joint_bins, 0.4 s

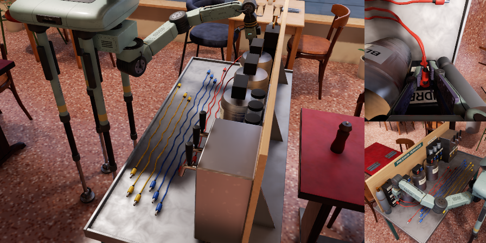R joints -72 105 79 67 -98 -93 4, 763 378 173, 21 5 -98, 1 100 5, 15. Torso joints 570. Base. Camera 879 -1229 922, -24 75 -62, 95 31 0

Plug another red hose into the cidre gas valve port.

131 128 129 125 130 129 128 1 128 128 128 128
